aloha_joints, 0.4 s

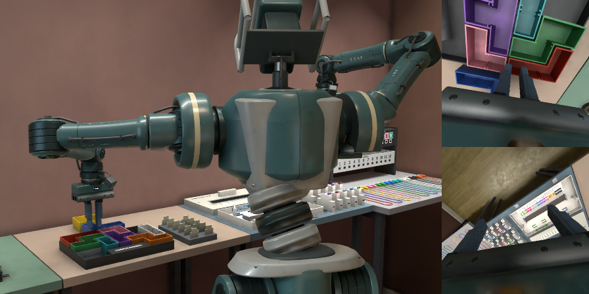R joints -19 132 30 112 -52 80 -143, 385 -288 317, 0 0 -100, 0 100 0, 110. L joints 71 85 -87 108 84 -76 45, 365 441 67, -1 0 -100, -38 92 0, 16. Torso joints 311. Base. Camera -1175 444 516, 96 -24 -15, -24 -97 0
[1.234, 1.491, -1.513, 1.878, 1.466, -1.323, 0.793, 0.15, -0.334, 2.304, 0.523, 1.954, -0.901, 1.395, -2.502, 1.00, 0.311, 0.000, 0.000, 0.000]

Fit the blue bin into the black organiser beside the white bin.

[1.313, 1.333, -1.561, 1.636, 1.495, -1.341, 0.706, 0.15, -0.334, 2.304, 0.523, 1.955, -0.901, 1.395, -2.501, 1.00, 0.312, 0.000, 0.000, 0.000]
